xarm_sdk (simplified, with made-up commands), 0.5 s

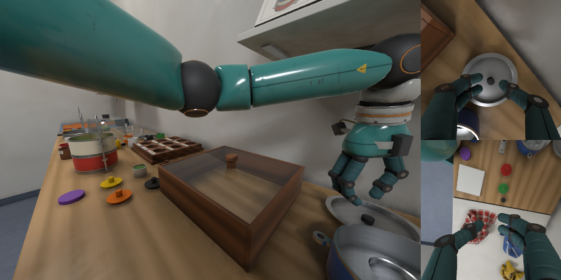R 290 -296 283, -1 0 -100, 97 24 -1, 24, tips 0 -21 145, 12 20 146, -12 20 147. L 564 30 59, 17 -6 -98, 67 -72 16, 28, tips 0 23 146, 12 -22 146, -12 -22 147. Base. Head 46 14. Camera 173 67 230, 68 70 -25, 72 -70 0
right.set_servo_cartesian([289.7, -296.0, 282.7, -179.7, 0.1, 104.1])
right.set_gripper_position(160)
right.move_thumb(0.0, -20.9, 145.1)
right.move_index(11.5, 19.8, 146.3)
right.move_middle(-11.5, 19.9, 146.5)
left.set_servo_cartesian([564.2, 30.0, 58.6, 170.6, -4.6, 43.7])
left.set_gripper_position(187)
left.move_thumb(0.0, 23.0, 145.7)
left.move_index(11.5, -21.7, 146.4)
left.move_middle(-11.5, -21.9, 146.8)
base.move(0.0, 0.0, 0.0)
head.move(45.9, 14.3)

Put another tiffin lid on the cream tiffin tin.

right.set_servo_cartesian([289.6, -295.9, 282.7, -179.7, 0.1, 104.1])
right.set_gripper_position(163)
right.move_thumb(0.0, -20.6, 145.0)
right.move_index(11.5, 20.7, 146.7)
right.move_middle(-11.5, 20.2, 146.6)
left.set_servo_cartesian([563.5, 30.6, 55.8, 176.5, -2.3, 45.3])
left.move_thumb(0.0, 23.5, 145.7)
left.move_index(11.5, -21.8, 146.4)
left.move_middle(-11.5, -22.2, 146.7)
base.move(-0.2, -0.1, 0.0)
head.move(45.8, 14.3)
